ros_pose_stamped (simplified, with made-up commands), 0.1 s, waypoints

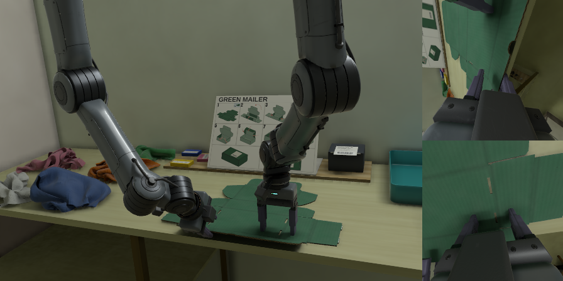R 282 -131 15, 0 1 -100, -1 -100 -1, 70. L 206 36 39, 70 0 -71, -71 1 -70, 39. Base. Camera -650 -366 525, 88 39 -26, 38 -92 -8
right_pose: {position: {x: 0.2818, y: -0.1306, z: 0.0152}, orientation: {x: -1.000, y: 0.007, z: -0.001, w: 0.004}}
right_gripper: {position: 0.0699}
left_pose: {position: {x: 0.2057, y: 0.0360, z: 0.0394}, orientation: {x: -0.651, y: 0.657, z: -0.267, w: 0.269}}
left_gripper: {position: 0.0387}
base: {forward: 0.0000, left: 0.0000, turn_left: 0.000}

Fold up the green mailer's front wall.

right_pose: {position: {x: 0.2804, y: -0.1313, z: 0.0116}, orientation: {x: -1.000, y: 0.003, z: 0.000, w: 0.000}}
right_gripper: {position: 0.0700}
left_pose: {position: {x: 0.2104, y: 0.0347, z: 0.0438}, orientation: {x: -0.658, y: 0.664, z: -0.251, w: 0.253}}
left_gripper: {position: 0.0000}
base: {forward: 0.0000, left: 0.0002, turn_left: 0.001}
